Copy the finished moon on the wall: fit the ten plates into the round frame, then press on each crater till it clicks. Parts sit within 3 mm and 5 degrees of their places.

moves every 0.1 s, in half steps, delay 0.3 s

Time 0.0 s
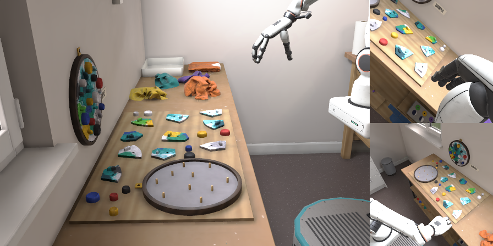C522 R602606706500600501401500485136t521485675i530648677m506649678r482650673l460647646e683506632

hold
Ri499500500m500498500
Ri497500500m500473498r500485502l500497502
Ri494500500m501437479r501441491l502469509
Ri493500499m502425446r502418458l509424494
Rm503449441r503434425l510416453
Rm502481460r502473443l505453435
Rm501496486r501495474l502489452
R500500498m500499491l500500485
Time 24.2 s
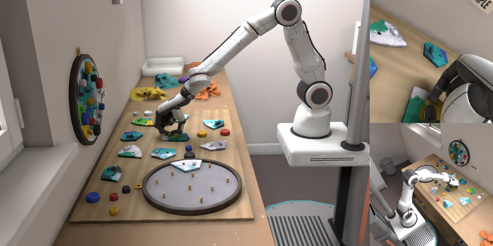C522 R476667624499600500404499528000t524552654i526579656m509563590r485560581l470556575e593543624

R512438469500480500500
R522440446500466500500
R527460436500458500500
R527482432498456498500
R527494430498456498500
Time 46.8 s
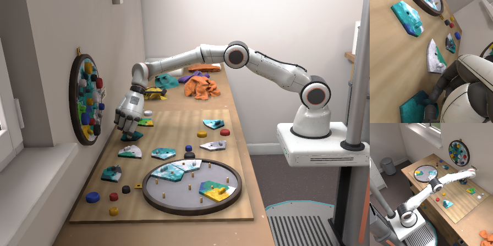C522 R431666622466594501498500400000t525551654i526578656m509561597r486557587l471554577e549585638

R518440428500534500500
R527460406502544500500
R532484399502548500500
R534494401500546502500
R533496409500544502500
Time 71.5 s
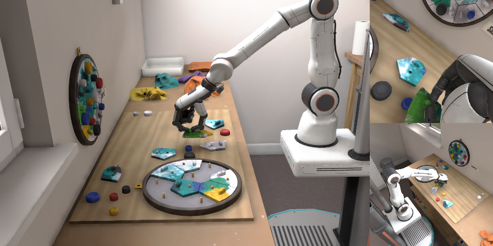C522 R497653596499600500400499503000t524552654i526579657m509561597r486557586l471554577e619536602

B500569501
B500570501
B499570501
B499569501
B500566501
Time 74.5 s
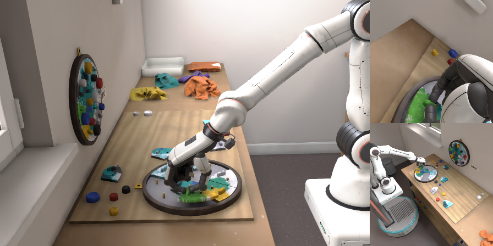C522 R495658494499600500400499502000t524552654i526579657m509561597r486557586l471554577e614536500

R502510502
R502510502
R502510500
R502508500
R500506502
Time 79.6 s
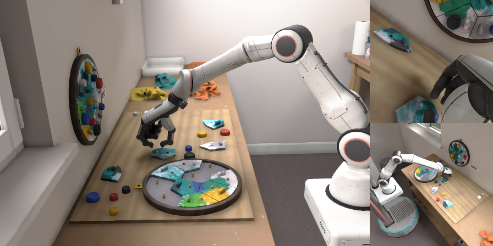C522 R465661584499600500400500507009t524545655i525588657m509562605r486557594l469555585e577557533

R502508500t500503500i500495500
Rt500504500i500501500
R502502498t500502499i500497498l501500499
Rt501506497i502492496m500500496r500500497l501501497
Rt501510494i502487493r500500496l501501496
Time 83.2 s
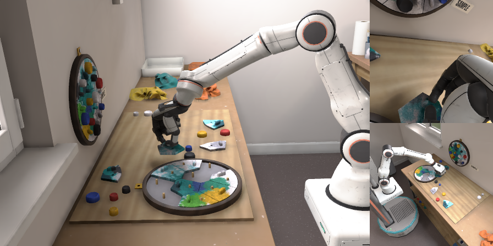C522 R476653569499600500441499581000t524551654i526578656m510562597r487557586l471554578e588545514

R535498455500576496500
R535500455500578496500
R535500455500578496500
R535500455500578496500
R537500455498578496500
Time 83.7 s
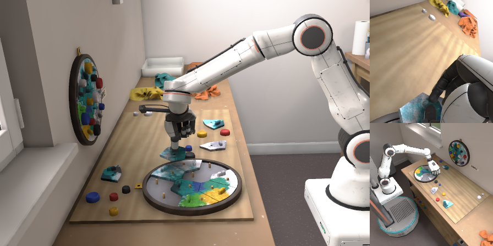C522 R484652558499600501506499600000t524551654i526578656m510562597r487557586l471554578e582546508

R536502453498580496500
R536502453498580498500
R535500455498580498500
R537500455496580498500
R536500453496580498500
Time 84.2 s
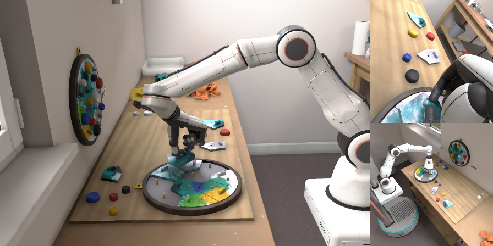C522 R494652546500600501571500570000t524551654i526578656m510562597r487557586l471554578e571553507

R537502455496580498500
R537506455496578498500
R533512459496570498500
R529518466496560498500
R520520476496542500500
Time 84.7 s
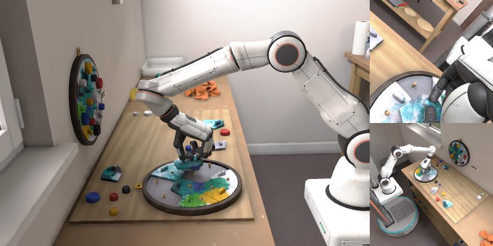C522 R503653534499600501600501503000t524551654i526578656m510562597r487557586l471554578e567557510

R511514489496520500500
R504506498498506500500
R502502500
R502500500498500500500
hold
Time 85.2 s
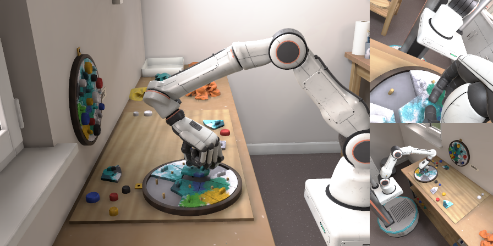C522 R508657527500600499594500465000t524551654i526578656m510562597r487557586l471554578e569556513

hold
hold
hold
R502498502
hold
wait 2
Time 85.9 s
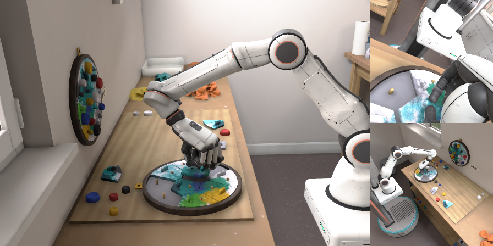C522 R508657527500600499594500465000t524551654i526578656m510562597r487557586l471554578e568556513

R502500500502502502500
R502502500506504504500
R502504498506504504500
R502506498504502502500
R504508500
R502510500
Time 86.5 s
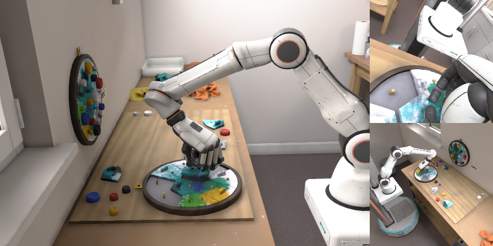C522 R508658528499600502593502463000t524551654i526578656m510562597r487557586l471554578e569556513

R502510500
R502510500
R502510500
R502510500
R502508500
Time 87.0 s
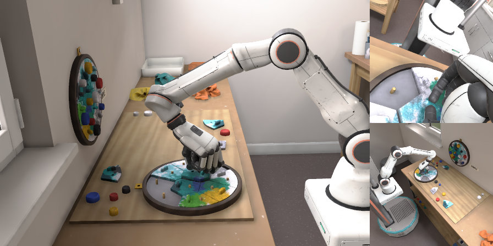C522 R508661528499600503593502462000t524551654i526578656m510562597r487557586l471554578e569556513

R502506500
R502504502
R502502502
R502502502
hold
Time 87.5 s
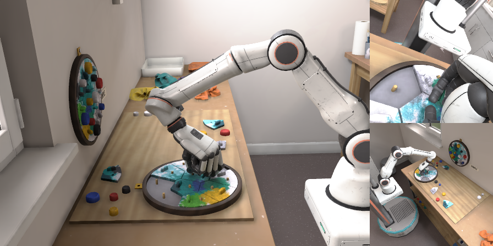C522 R508664528499600503593502462000t524551654i526578656m510562597r487557586l471554578e568557513

hold
R502500500t501508496i502492496l500499500
R502496500t500501499i500499499l500499500
R502494502t500499500i500501500l500501500
Rt500498500i500502500l501501500
R502492500t500498500i500502500
R502488500t500497500i499503500
R502476504t500493500i498509500m500500503r500500503l500500502
R505468516498496500500t500495500i499508500r500501505l500500504
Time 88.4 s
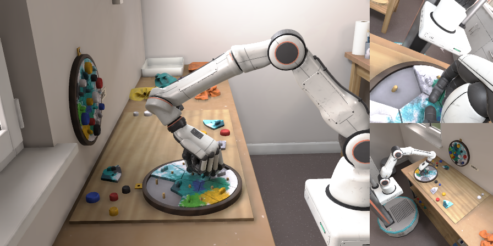C522 R508663528498600503593503462000t524549654i526580656m509562597r486557586l470554578e568557513

R516470549496488502500t500498500m499500503r499501505l500501504
R527478584494482502500m499500503r499500503l500501504
R535488608492478501500i500501500m500500503r500500503
R535496616492476501500m500500503r500499502l500500502
R535500620492474499500m500500503
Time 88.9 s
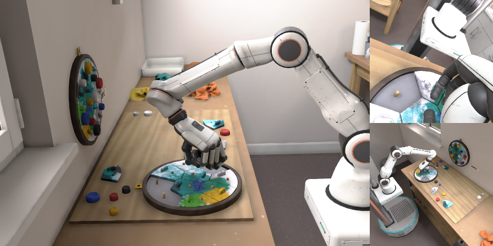C522 R509657532497600501594503466011t524543654i525589656m509562600r486558590l470555582e571555514

R537500619492474499500
R537502619492474499500r500500501
R535500618494474498500
R535504618494474498500
R533510612494474498500
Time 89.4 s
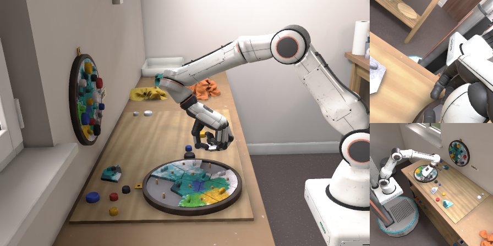C522 R518656562497600491599502488011t524544654i525590657m509561605r486557593l469555584e573555525

R527518586496480498500
R516520555500488500500
R508516527502494500500
R503510508
hold
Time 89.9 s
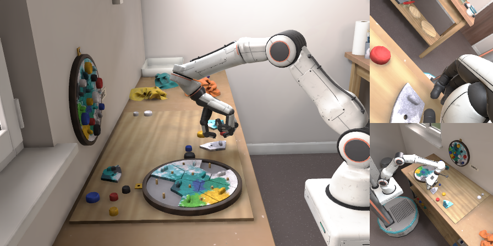C522 R527658591501598482599501511011t524544654i525590657m509562605r486557594l469555585e573561537

hold
hold
hold
hold
R502498498
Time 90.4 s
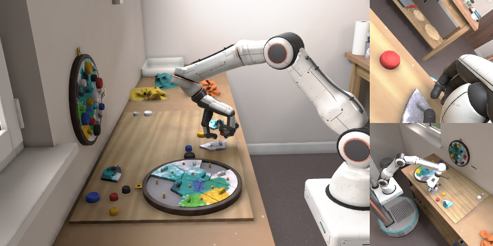C522 R528661595502598483599501513011t524544654i525590657m509562605r486557594l469555585e573563538

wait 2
R504506496t500505500i500495500
R504516496
R502524498i500495500
R502526500t500502501i500495500
R502518498i501495500
R502510498t500503500i501494500
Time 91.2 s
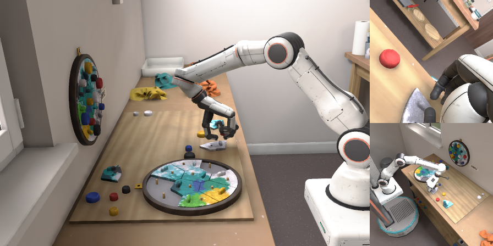C522 R528662594502599483599501513005t524547654i525587657m509562605r486557594l469555585e572563538

Rt500504500i501494500
Rt500504500i499500500
Rt501502498i500498498r500500499
Rt501506496i501493496m500500497r500500496l501501497
Rt502511494i503488494m500500495l501501496
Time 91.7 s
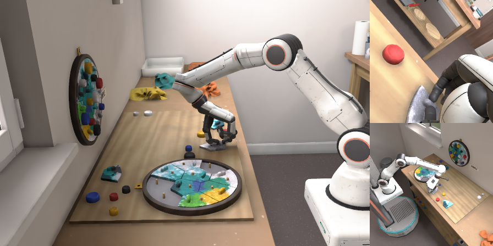C522 R528666595502599483599501513000t524550655i526580657m509562605r486557594l469555585e571564539

Ri502488494r500500496l501501496
Rt502511494m500500497r500500496l502499497
hold
Rl501498498
hold
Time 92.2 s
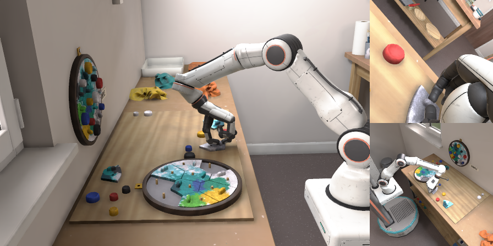C522 R528667594502599483599501513000t525552654i527579656m509562600r486557590l470556581e571564539

hold
Rl501500499
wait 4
R502494500
R502486498
R502466496500502500500
R499450486500506500500
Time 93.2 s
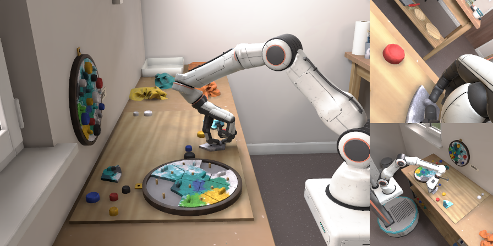C522 R528667594502599483599501513000t525551654i526579656m509562599r486557587l471554578e571564539

R494438454500524500500
R490438419500542500500
R486462393500554500500
R484486379498562500500
R486498375498564500500
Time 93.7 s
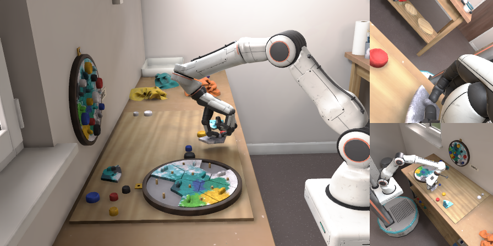C522 R527655588499599483600501501000t525551654i526579656m509562599r486557587l471554578e574561537

R486498377496564500500
R486502379496562500500
R487506383496560502500
R489514407496548502500
R493520438496532502500
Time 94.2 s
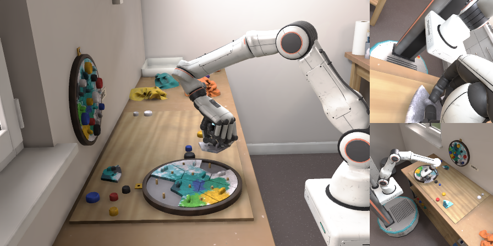C522 R522653556490599487584501446000t525551654i526579656m509562599r486557587l471554578e579553528

R497518468496516502500
R501510488496506502500
R502504498
hold
hold
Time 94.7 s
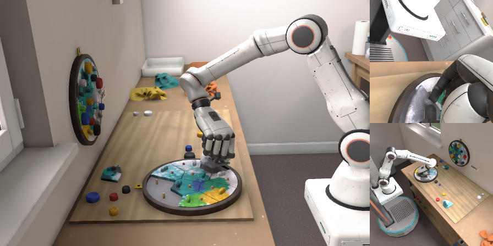C522 R519657539486599491563501423000t525551654i526579656m509562599r486557587l471554578e584548522

hold
R502500500
R502502500502498502500
R502506500
R502508500502498500500
R502510500
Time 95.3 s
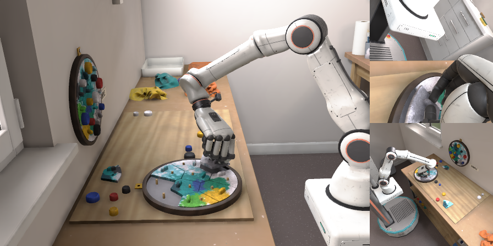C522 R519658538486598490563501422000t525551654i526579656m509562599r486557587l471554578e584548523

R502510498
R502510498
R502508500
R502508500
R502510500
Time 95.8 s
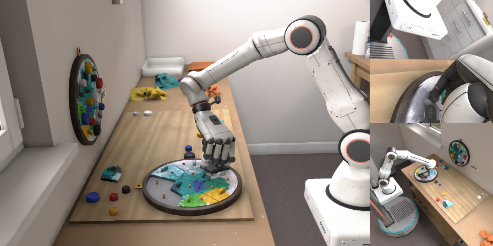C522 R519661538486599491564502423000t525551654i526579656m509562599r486557587l471554578e583549523

R502510500
R502508500
R500506500l500499500
R500508500i502492496
hold
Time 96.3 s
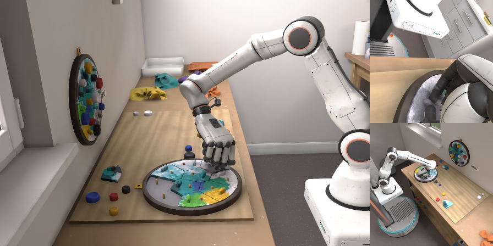C522 R519663539486599490564502423000t525551654i526579656m509562599r486557587l471554578e582549523

R502498500500500500500
R502498498
R502500498502500502500
R502498498
hold
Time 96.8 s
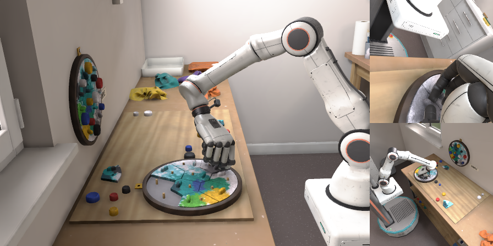C522 R519663539487599489564501423000t525552654i527579656m509562599r486557587l470553578e581550524

hold
hold
R502498498t501505498i501496498
Rt500499500i500499500
R502496498i500501500
R502494500t500498500i500502500
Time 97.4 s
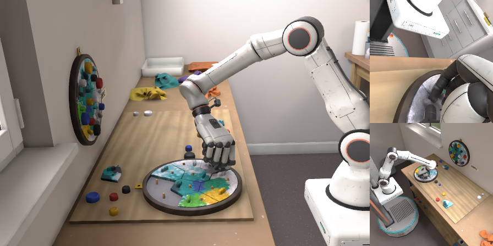C522 R519663538486599490564502423000t525552654i527579656m509562599r486557587l470553578e582550523

R500492500t500498500i500503500
R500488502t500495500i499506500m500500501r500500502l500500502
R503476508500494500500t500494500i498508500m500500504r500500503
R503466518500484500500m500500505r500500503l501500502
R504470546502462498500t500498501m500500504r500500503l501501502
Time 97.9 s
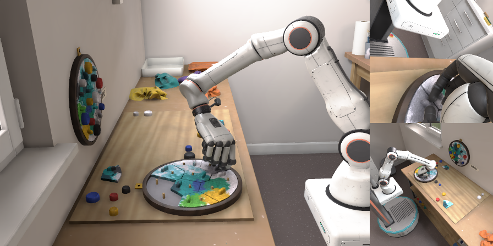C522 R519662538486599490564502423002t525549654i527582656m509562599r486557587l470553578e582549523

R506482572504442498500r500500503
R507494586504430496500m500500501r500500503l500501502
R507500588504426496500m500500501
R505502590506424498500l500501502
R507500590508424497500r500500501
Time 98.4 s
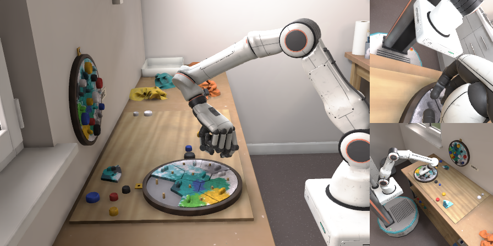C522 R520656550489599487586503449011t525543655i525589656m509562604r486557592l470554581e580551524

R509500590508424497500l500501502
R509500590508424499500
R509498592508424501500
R509498590508424501500
R509498590508424501500
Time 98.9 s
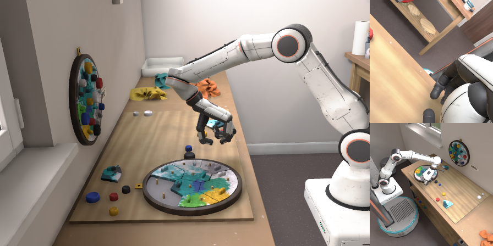C522 R523656574500599487598502518011t525544655i525589656m509561605r486557594l470555584e575555526

R509498588506424504500
R511496587506424504500
R511496585506424506500
R511498585506426506500
R511498585506426506500
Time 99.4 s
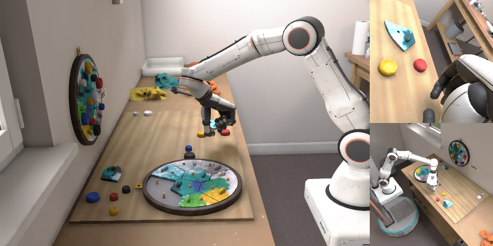C522 R525656599506600492563502578011t525544655i525589656m509561605r486557594l469556585e583550525

R511498583505426508500
R512498581503430508500
R511498569503440508500
R509498558502450506500
R508496550502458506500
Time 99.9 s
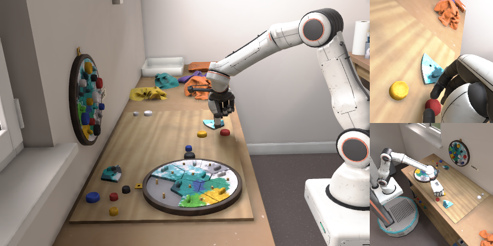C522 R527656622505600498498502600011t525544655i525589656m509561605r486557594l469556585e595545526

R508496546502464506500
R507496542502470506500
R507500536500472504500
R505500536500472504500
R505504536500470504500
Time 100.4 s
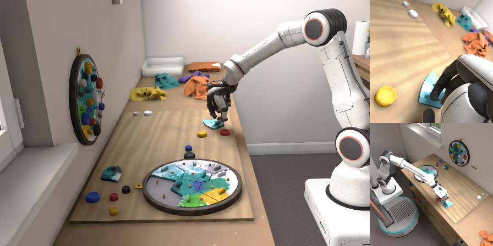C522 R529656637503600500456501590011t525544655i525589656m509561605r486557594l469556585e599546533

R505506536500470504500
R505512534500472504500
R505518532500474504500
R504516520500482504500
R503510508
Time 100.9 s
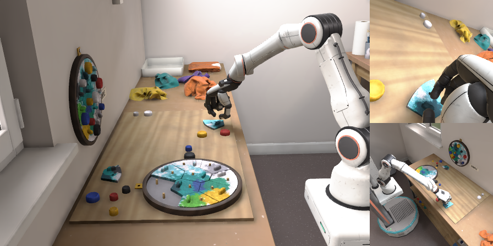C522 R530657647501600501433500575011t525544655i525589656m509561605r486557594l469556585e600550542

R502504500
hold
hold
hold
R500506498t499505500i500496500
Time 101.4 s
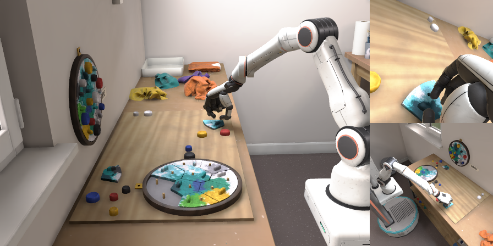C522 R530661651500600500426499567011t525544655i525589656m509561605r486557594l469556585e600554548

R500516498i500495500
R500524498t500504500i500495500
R502524500t500503500i500495500
R502518498i500495500
R502510498t500503500i501495500
Rt500504500i500500499
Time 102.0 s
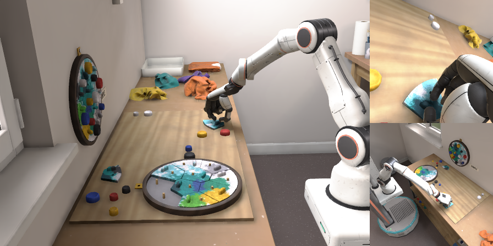C522 R530664651500600501426499567004t524548655i525585657m509561605r486557594l469556585e599555549

R500500498500498500500t500501499i500498499
Rt501505497i501493497m500500497r500501497l501500497
Rt501509495i502488494m500499495r500500496l501501496
Rt502511495i503488494r500500496
Rt502512495i503488494m500500495r499500496l501501496
